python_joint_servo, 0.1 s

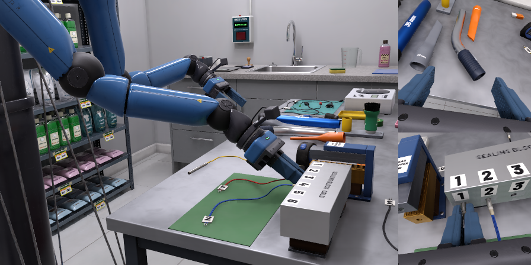R joints -31 30 47 -47 -38 -118, 702 40 52, 81 -4 -58, -6 -100 -1, 8. L joints 68 0 101 49 -82 113, 390 535 108, 79 -4 -61, -2 -100 3, 94. Torso joints 801. Base. Camera 855 -806 382, -40 88 -25, 91 41 -4
right.servo_j([-0.542, 0.524, 0.823, -0.824, -0.669, -2.054])
right.gripper.move(0.008)
left.servo_j([1.187, -0.004, 1.760, 0.860, -1.426, 1.967])
left.gripper.move(0.094)
torso.move(0.801)
base.move(0.000, 0.000, 0.000)

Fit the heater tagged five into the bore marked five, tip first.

right.servo_j([-0.542, 0.524, 0.821, -0.826, -0.667, -2.053])
right.gripper.move(0.000)
